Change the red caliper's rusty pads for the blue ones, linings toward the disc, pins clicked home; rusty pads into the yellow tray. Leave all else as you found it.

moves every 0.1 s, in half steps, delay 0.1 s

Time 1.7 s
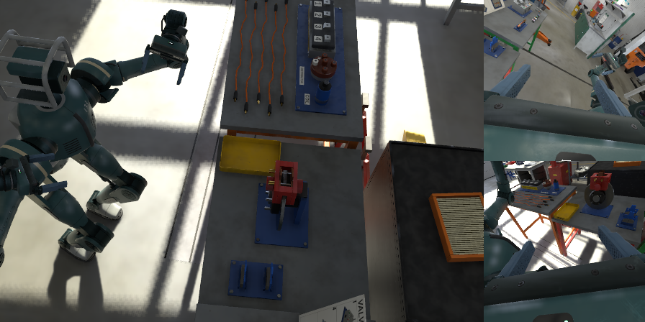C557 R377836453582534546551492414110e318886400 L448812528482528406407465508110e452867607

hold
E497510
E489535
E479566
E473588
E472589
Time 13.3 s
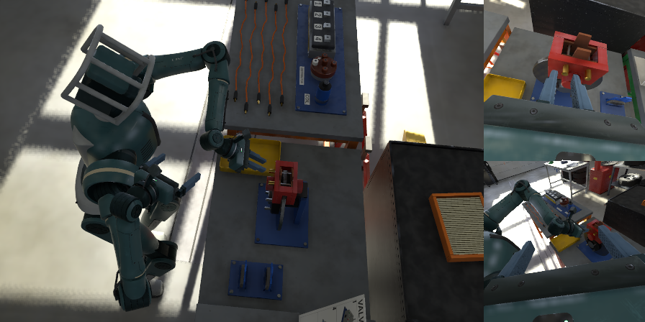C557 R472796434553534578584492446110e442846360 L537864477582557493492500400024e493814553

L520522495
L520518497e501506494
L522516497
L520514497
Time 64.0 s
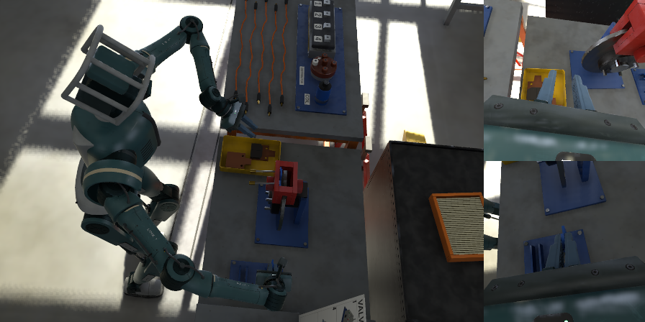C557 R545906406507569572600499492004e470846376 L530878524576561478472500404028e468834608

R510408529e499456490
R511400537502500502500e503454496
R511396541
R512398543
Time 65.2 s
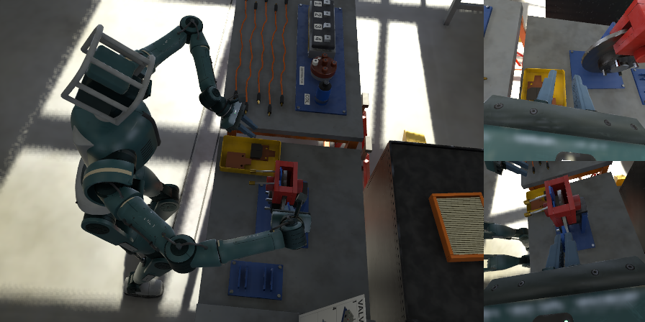C557 R553845433506569572600500492004e476820381 L530878524576561478472500404028e468834607

R514458577502500502500
R515474585
R517490595
R515502601
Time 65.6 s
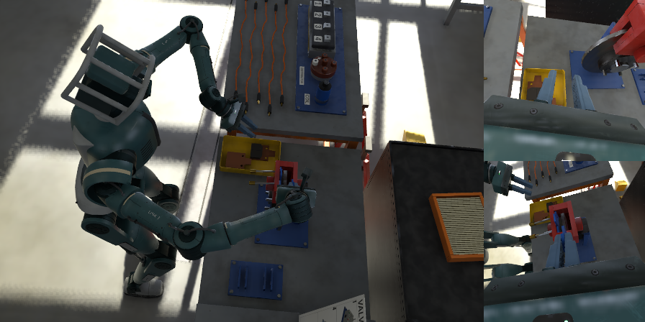C557 R556839448506568573600500492004e481817387 L530878524576561478472500404028e468834607

R513510601
R513512595e529494549
R511508571
R508504545
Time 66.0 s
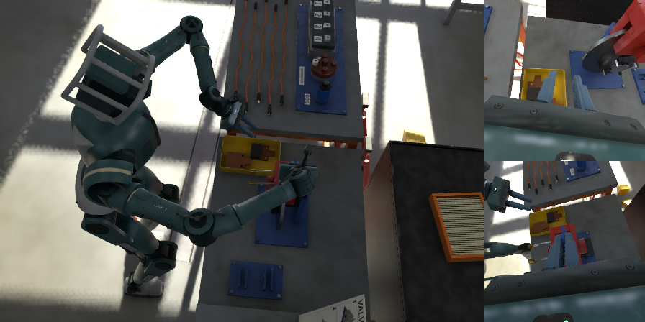C557 R559841470505568573600501492004e488816399 L530878524576561478472500404028e468834607

R503502520
hold
R500498498
hold
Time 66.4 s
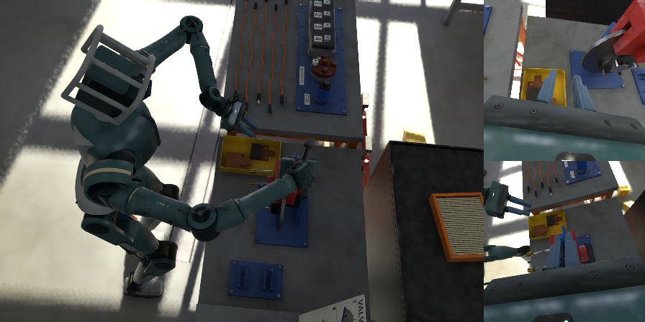C557 R559842473506568573600500492004e489816401 L530878524576561478472500404028e468834607

R500500498
R498506500
R498514500498498498500
R498522500
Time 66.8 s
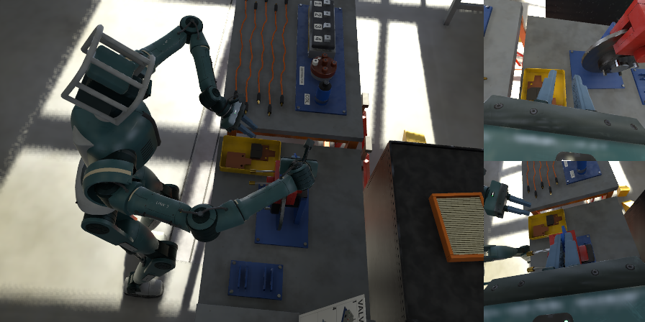C557 R559843473506568573600500492004e489817400 L530878524576561478472500404028e468834607

R500524500
R504526499
R506524499
R506524499
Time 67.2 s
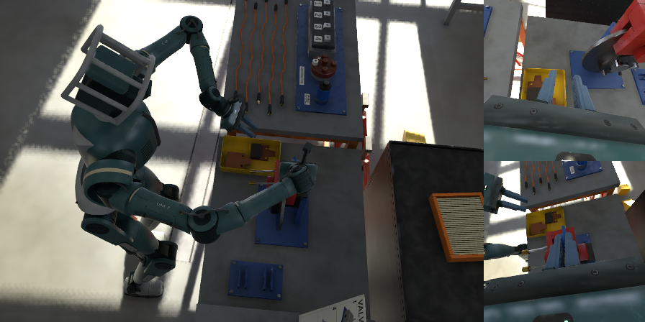C557 R559848473506569572600500493004e489819400 L530878524576561478472500404028e468834608

R504524499
R502524500
R502524500
R502530500
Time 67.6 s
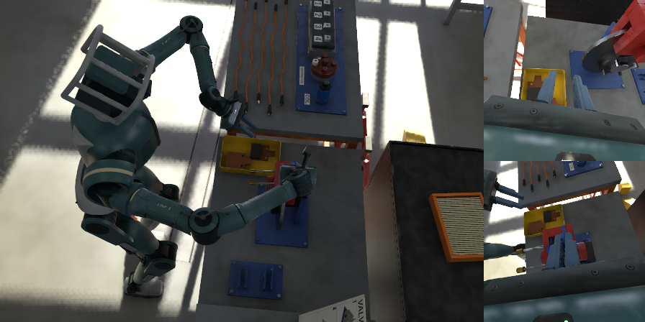C557 R560853473505569572600500493004e490822400 L530878524576561478472500404028e468834608

R500534500
R500536498
R500536498
R500530498
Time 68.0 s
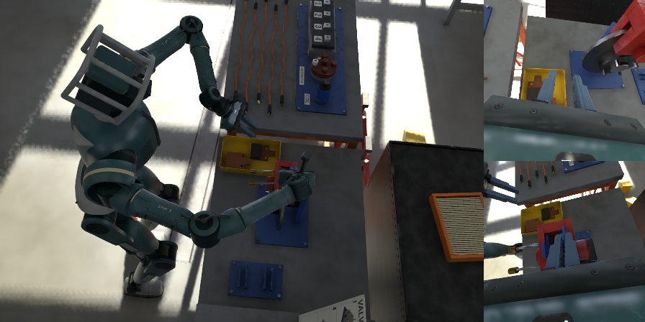C557 R560861473505569572600500493004e490825399 L530878524576561478472500404028e468834608

R500522500
R500514500
R500508500
hold
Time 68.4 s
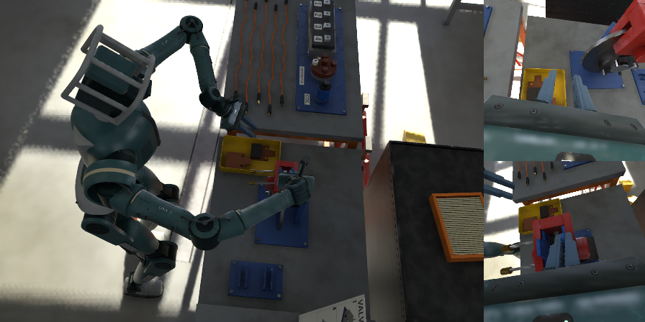C557 R560865473506569572600500493004e490827399 L530878524576561478472500404028e468834607

hold
R500500500
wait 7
R500500500500500500513
hold
hold
hold
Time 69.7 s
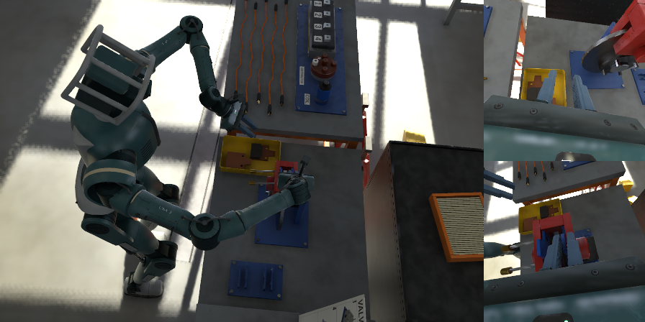C557 R560865473506569572600500493015e490827399 L530878524576561478472500404028e468834607

R500500498
R499496492
R498490484 L500498498
R494476471 L498494488500498500500
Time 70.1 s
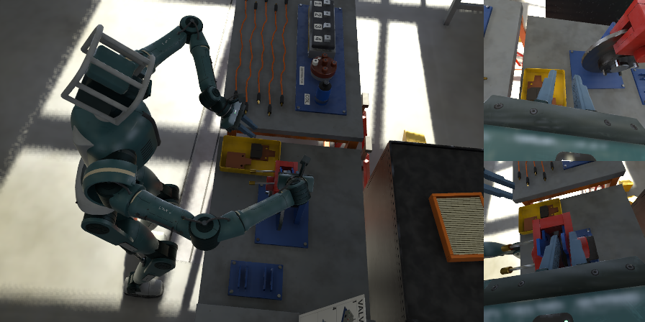C557 R560864471506569572600500493017e489827398 L530878524576561478472500404028e468834607

R492466457500500500540 L494486473500496498500
R486460441500500500540 L489474451499494496500
R477464430500500500540 L487464431499490494500
R469468417500500500540 L483458418499488492500e573486414
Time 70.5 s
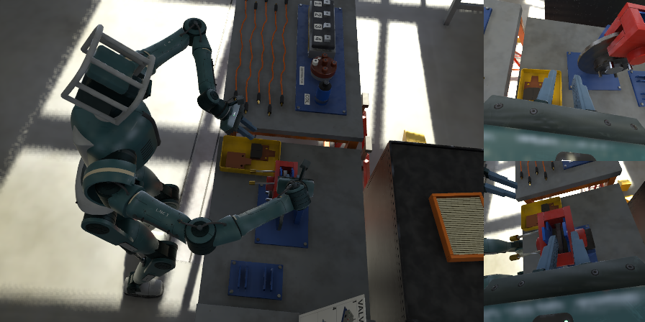C557 R558858464506569572600500492028e486825393 L529875518577560480475500403028e473834603

R462474410500500500533 L482456412499488492500e571478398
R458476409 L484454411499488492500
R455478407 L484456411499488492500
R457476407 L485462415499488494500
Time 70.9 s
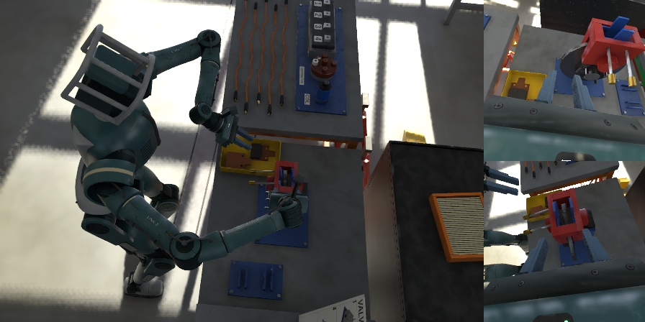C557 R551852445506569572600499492064e477823381 L525866501582556486483500401028e487830583

R457478407 L489472419499490494500e530468393
R458478411 L500492427499492496500e518460407
R461480420e458496469 L508506440499496496500
R472486441e469492480 L511514458500498498500
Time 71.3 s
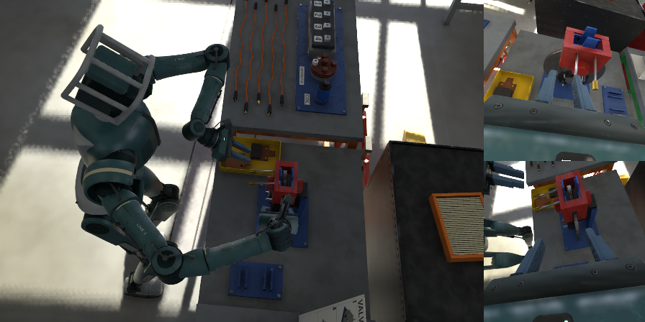C557 R542848426506569572600499492070e466824371 L523860484585553492491500400028e494824561

R483492466 L509514477
R494498485 L505512489
hold
L500500500
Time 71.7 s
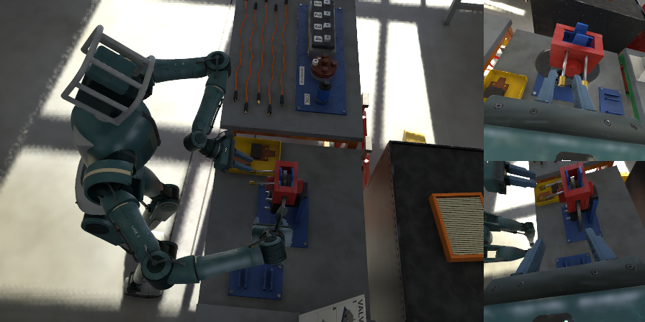C557 R538846417506569572600500492070e461823368 L525863477585552493492500400028e495825554

hold
hold
R500500500 L500502500500500500496
L502506500
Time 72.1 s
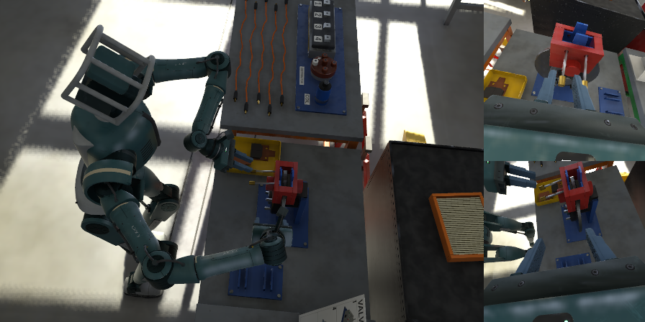C557 R538846417506569572600500492070e461823368 L525863477585552493492500400028e495825554

L504510499
L506520499
L508528501
L510532501
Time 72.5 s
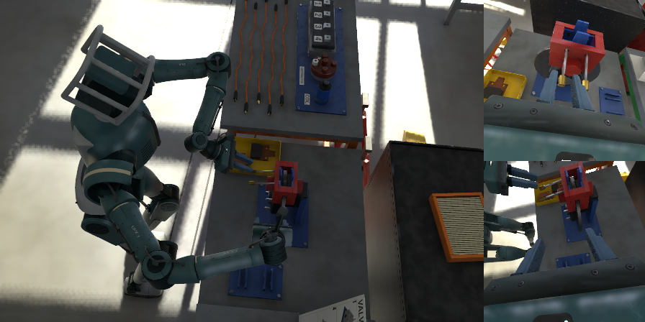C557 R538846417506569572600500492070e461823368 L526865477585552493492500400024e495827554

L512530500
L508524499
L504516499
L502508500
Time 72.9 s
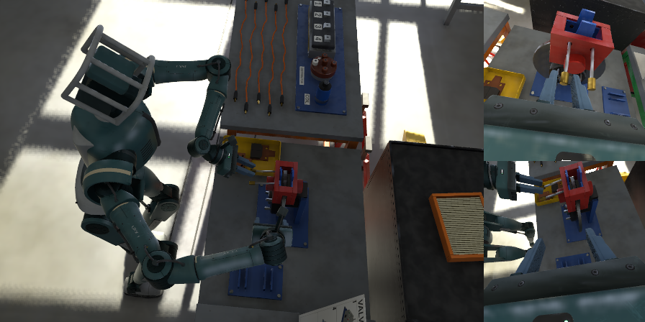C557 R538846417506569572600500492070e461823368 L528871477585552493492500400024e495830554

L502502500500498500500
L500500500
L500500500500500500476
hold
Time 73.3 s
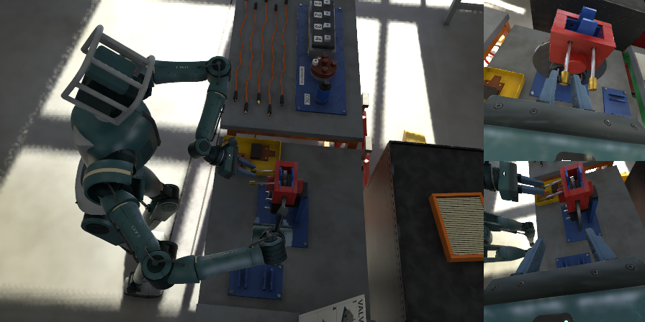C557 R538846417506569572600500492070e461823368 L528872477585552494493500400024e495831554

hold
hold
hold
hold
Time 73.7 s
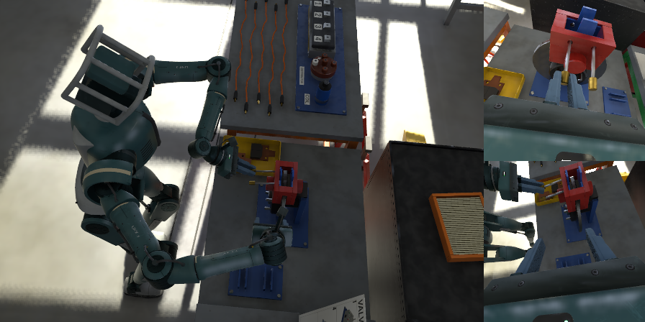C557 R538846417506569572600500492070e461823368 L528872477585552494492500400013e495831554

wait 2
L500498500498500502500
L500494500499500506500
L502490500502500512500
L506488499502500516500
L512490500500500514500
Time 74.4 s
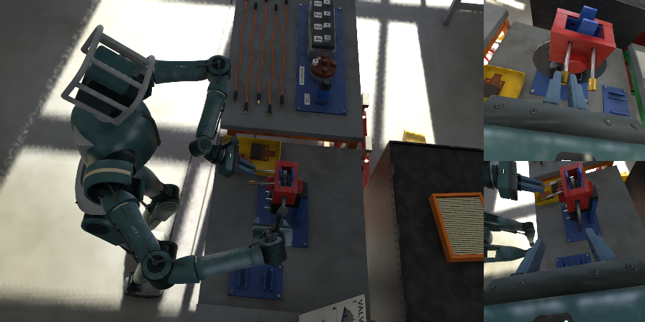C557 R538845417506569572600500492070e461823368 L528871477582557494492500400013e495829555

L522492499
L528496498500500502500
L532498498
L532500498
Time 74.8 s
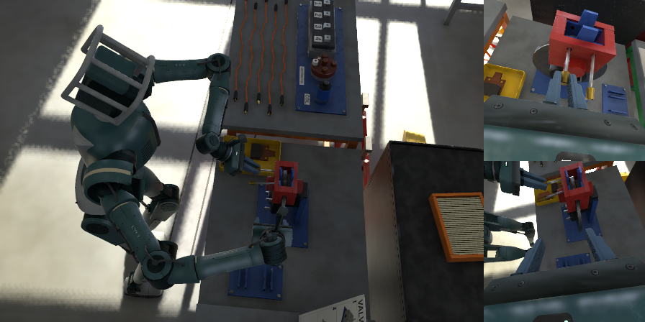C557 R538845417506569572600500492070e461823368 L532870477579561494492500400013e495829555

L536500497
L540500499
L546500498
L544500498e500496500
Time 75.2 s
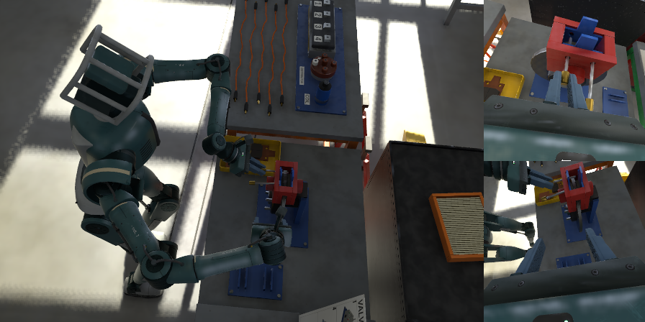C557 R537845417506569572600499492070e461823368 L537870476578562494492500400013e495829555

L540500499e500496500
L534500500e500498500
L532500500e500500500
L528500500
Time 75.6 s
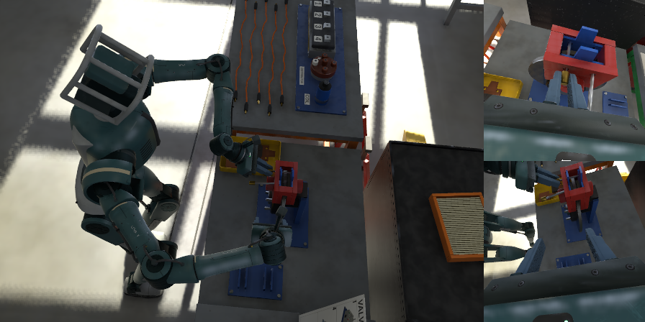C557 R537845417506569572600499492070e461823368 L543870476578562494492500400013e495829555

L522500501
hold
hold
L510498501
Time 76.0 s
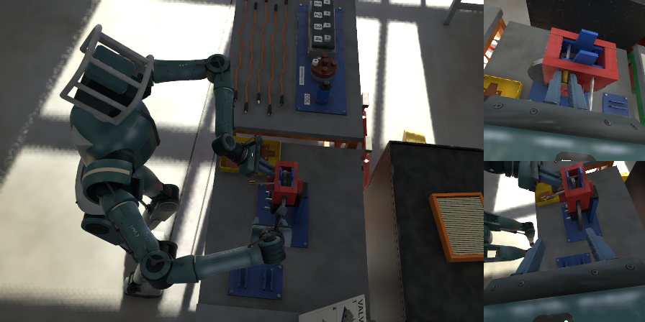C557 R537845417506569572600499492070e461823368 L544870476578562494492500400013e495829554

L502498502
L498498502
L496498503
hold
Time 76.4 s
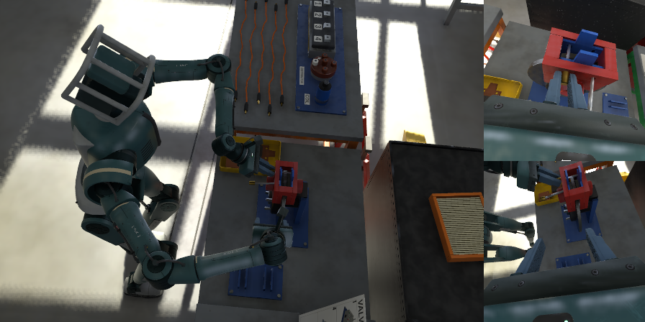C557 R538846417506569572600500492070e461823368 L544870476579562493492500400013e495829555

hold
L498500500500500500500
hold
hold
hold
L500500500
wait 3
L500500500500500500513
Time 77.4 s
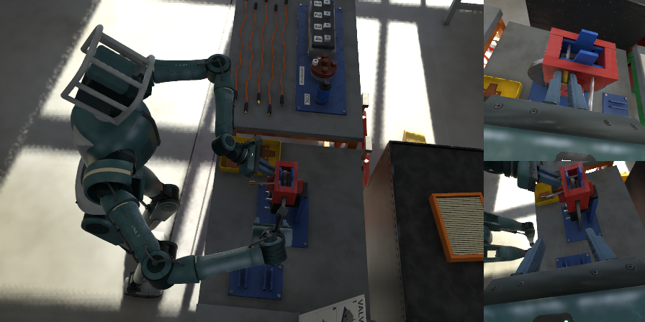C557 R538846417506569572600500492070e461823368 L544870476579561493492500400013e495829555

hold
hold
hold
L498496500500500498500
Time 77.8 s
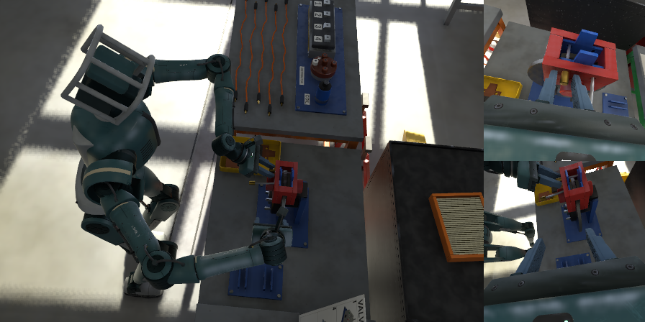C557 R538846417506569572600500492070e461823368 L544870476579561493492500400026e495829555

L488482502499498490500
L475468497500498484500
L458466485500498484500
L444474471498500486500
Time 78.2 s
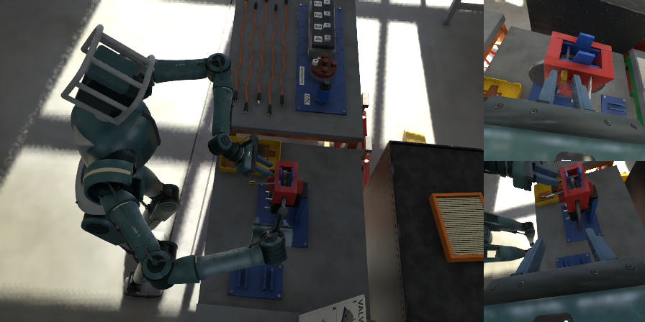C557 R538845417506569572600500492070e461823368 L540866476583555494493500400026e495827553

L434488458499500492500
L436500456e498482442
L453514464e497478450
L475524477e498492468
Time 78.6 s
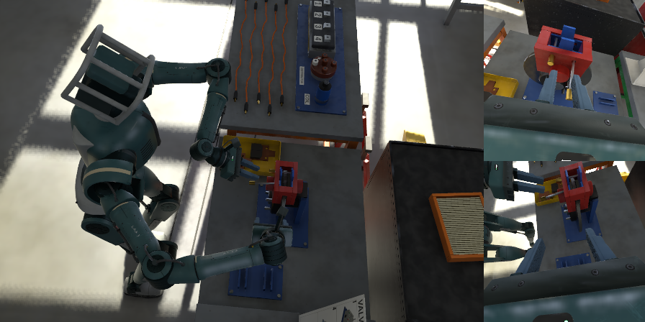C557 R538845417506569572600500492070e461823368 L529864469586551493493499400026e495826546

L494536489e500512484
L506538497e501518494
L508528499e499510496
L504518499e499506496
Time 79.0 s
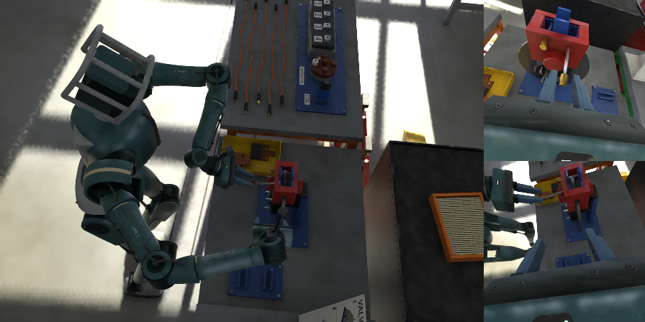C557 R538845417506569572600500492070e461823368 L526870465586551494493500400026e495826541

L502508500e500504498
Le500500502
hold
L500500500500500500475
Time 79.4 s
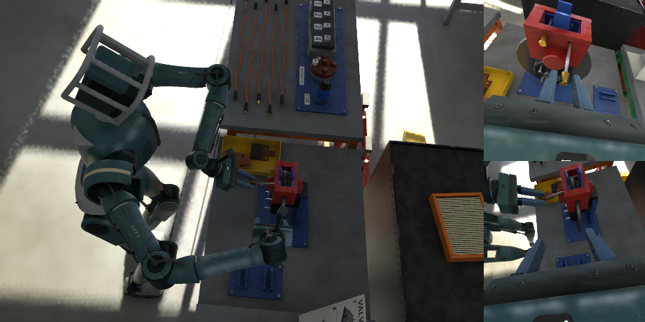C557 R538845417506569572600499492070e461823368 L527872465586551494493500400026e495827541

hold
hold
hold
hold
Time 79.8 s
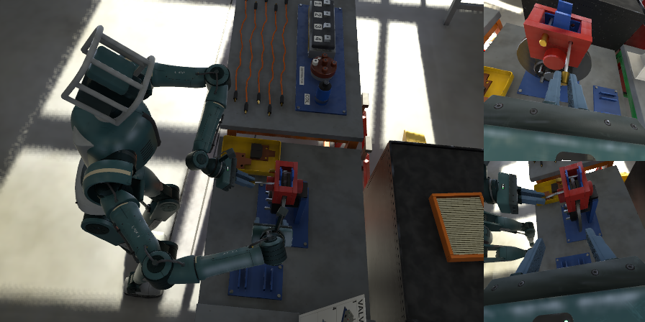C557 R538845417506569572600500492070e461823368 L527872465586551494493500400013e495827541

hold
L500498500501500504500
L502494500501500510500
L506490499502502516500
L512488500500502518500
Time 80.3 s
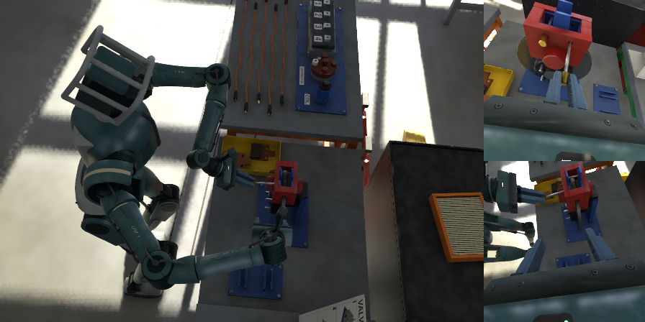C557 R538845417506569572600500492070e461823368 L527871465583555494493500400013e495827541

L522492499502500512500
L530496498501500506500
L534500498
L536500497
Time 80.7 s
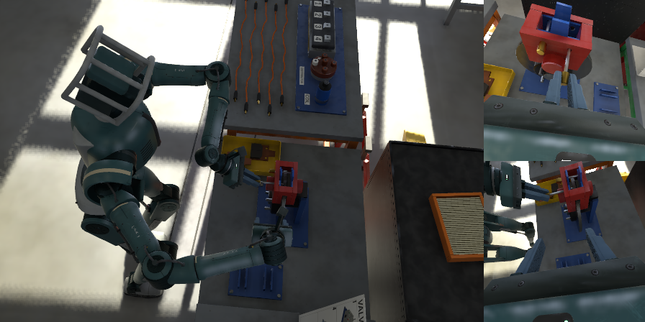C557 R538846417506569572600500492070e461823368 L532870465578562494492500400013e495826543

L542500496
L546500498
L548500498
L542500498
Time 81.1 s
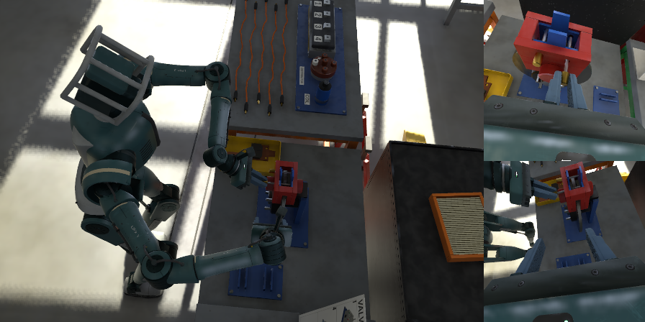C557 R537845417506569572600499492070e461823368 L538870464578563494492500400012e495826543

L538500499
L534500500
L528500498
L522502499
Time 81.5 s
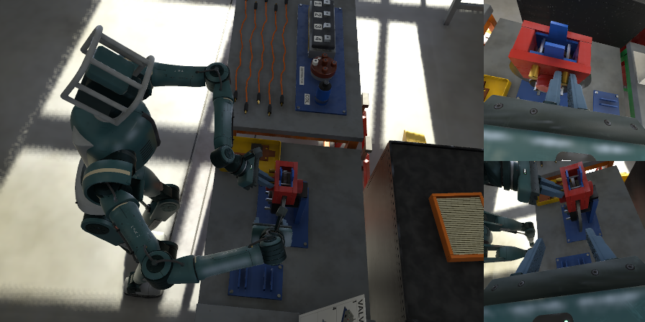C557 R537845417506569572600499492070e461823368 L543870464578563494492500400012e495827542

hold
hold
L512502500
L504502501
L500502502
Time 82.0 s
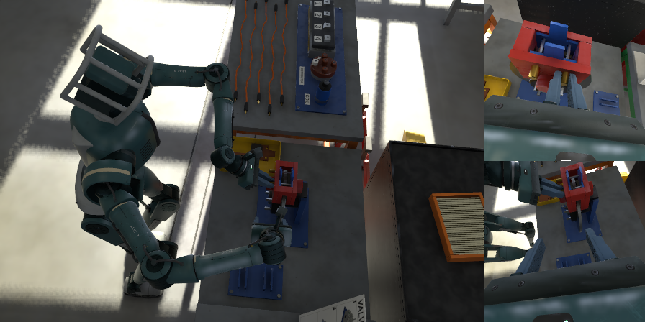C557 R537845417506569572600499492070e461823368 L543870464578563494492500400012e495827542

L498500502
hold
L498500500
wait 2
L498500500500500500514
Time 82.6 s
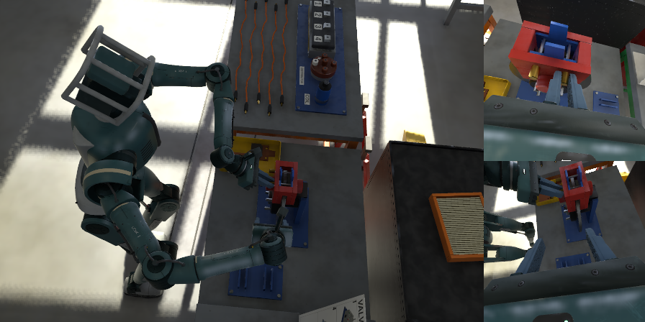C557 R538846417506569572600500492070e461823368 L543870464578562493492500400013e495827542

hold
L498500500
hold
L496498501
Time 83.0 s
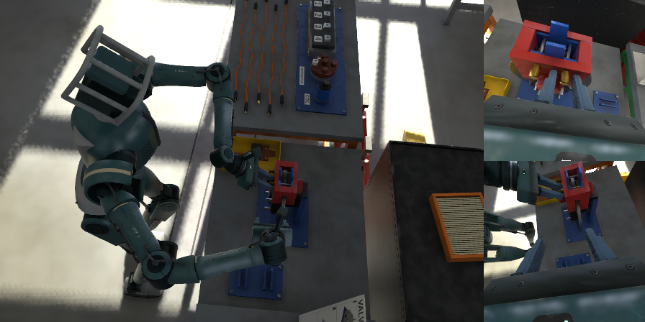C557 R538845417506569572600500492070e461823368 L543870464578562493492500400027e495827543

L490492501
L478482503
L467472506
L460468521500502500540
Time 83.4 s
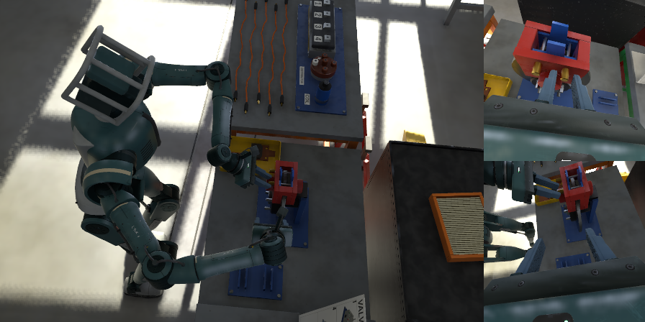C557 R538846417506569572600500492070e461823368 L539867465578562493492500400027e495826543

L465472543500506502540
L475480568500510502540e495476585
L482488589500514502540
L485492601500516502540
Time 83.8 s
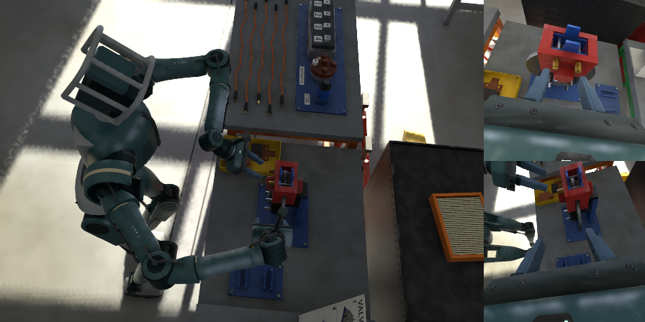C557 R538845417506569572600500492070e461823368 L532862478577562488485500401059e494821559

L485494603501516504500
L485494603501516504500
L485494603500516502500
L485494601500516502500e429500620
